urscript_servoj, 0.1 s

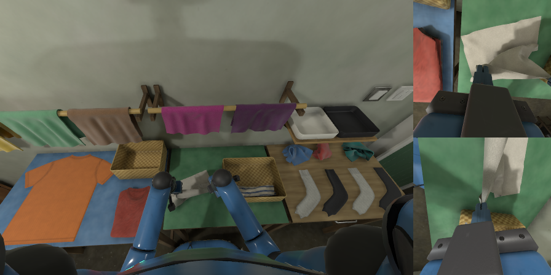R joints -26 -7 111 -1 -93 -89, 398 -60 886, 18 7 -98, 89 41 19, 2. L joints -13 -11 114 1 -93 13, 399 136 886, 18 -6 -98, -2 -100 6, 2. Torso joints 765. Base. Head -3 52. Camera 106 -4 1684, 62 -3 -78, -5 -100 0
servoj([-0.4617, -0.1166, 1.9311, -0.0123, -1.6230, -1.5465]) # right
rq_move(250) # right
servoj([-0.2302, -0.1842, 1.9955, 0.0221, -1.6234, 0.2219]) # left
rq_move(250) # left
set_torso([0.765])
set_base([0.000, 0.000, 0.0000])
set_head([-0.0526, 0.8998])

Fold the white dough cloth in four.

servoj([-0.4723, -0.1306, 1.8934, 0.0042, -1.6213, -1.5322]) # right
rq_move(254) # right
servoj([-0.2362, -0.2008, 1.9588, 0.0305, -1.6216, 0.2298]) # left
rq_move(255) # left
set_base([0.000, 0.000, 0.0001])
